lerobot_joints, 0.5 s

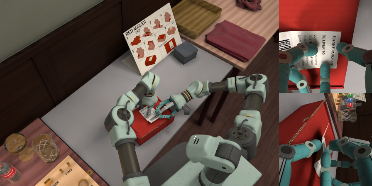R joints 66 70 -95 107 -25 42 105, 430 -191 114, 18 94 -30, 71 8 70, 15, tips 0 -16 146, 13 8 146, -13 8 146. L joints 97 -18 -112 58 -98 87 76, 500 -169 99, 3 0 -100, 87 49 3, 36, tips 0 29 149, 20 -12 147, -22 -14 147. Torso joints 329. Base. Camera -17 297 1185, 46 -37 -81, -63 -78 0
{"right_j1.pos": 65.6, "right_j2.pos": 70.4, "right_j3.pos": -95.1, "right_j4.pos": 106.7, "right_j5.pos": -25.2, "right_j6.pos": 42.4, "right_j7.pos": 105.0, "right_grip.pos": 11, "right_thumb_x.pos": 0.0, "right_thumb_y.pos": -16.0, "right_thumb_z.pos": 146.2, "right_index_x.pos": 12.9, "right_index_y.pos": 7.5, "right_index_z.pos": 146.3, "right_middle_x.pos": -13.2, "right_middle_y.pos": 8.0, "right_middle_z.pos": 146.3, "left_j1.pos": 97.2, "left_j2.pos": -17.8, "left_j3.pos": -112.0, "left_j4.pos": 57.8, "left_j5.pos": -98.0, "left_j6.pos": 87.1, "left_j7.pos": 76.3, "left_grip.pos": 25, "left_thumb_x.pos": 0.0, "left_thumb_y.pos": 29.1, "left_thumb_z.pos": 148.5, "left_index_x.pos": 19.8, "left_index_y.pos": -11.8, "left_index_z.pos": 146.5, "left_middle_x.pos": -21.9, "left_middle_y.pos": -13.7, "left_middle_z.pos": 147.5, "t1.pos": 329.5, "forward.pos": 0.0, "left.pos": 0.0, "turn_left.pos": 0.0}

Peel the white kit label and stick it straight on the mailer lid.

{"right_j1.pos": 65.8, "right_j2.pos": 72.7, "right_j3.pos": -95.3, "right_j4.pos": 110.2, "right_j5.pos": -25.4, "right_j6.pos": 41.2, "right_j7.pos": 105.8, "right_grip.pos": 10, "right_thumb_x.pos": 0.0, "right_thumb_y.pos": -15.2, "right_thumb_z.pos": 146.0, "right_index_x.pos": 12.9, "right_index_y.pos": 7.5, "right_index_z.pos": 146.3, "right_middle_x.pos": -13.3, "right_middle_y.pos": 8.3, "right_middle_z.pos": 146.2, "left_j1.pos": 96.0, "left_j2.pos": -18.0, "left_j3.pos": -112.5, "left_j4.pos": 57.4, "left_j5.pos": -98.2, "left_j6.pos": 86.7, "left_j7.pos": 76.0, "left_grip.pos": 31, "left_thumb_x.pos": 0.0, "left_thumb_y.pos": 25.9, "left_thumb_z.pos": 148.1, "left_index_x.pos": 31.0, "left_index_y.pos": -19.8, "left_index_z.pos": 150.3, "left_middle_x.pos": -23.8, "left_middle_y.pos": -12.4, "left_middle_z.pos": 148.6, "t1.pos": 329.0, "forward.pos": 0.0, "left.pos": 0.0, "turn_left.pos": 0.0}
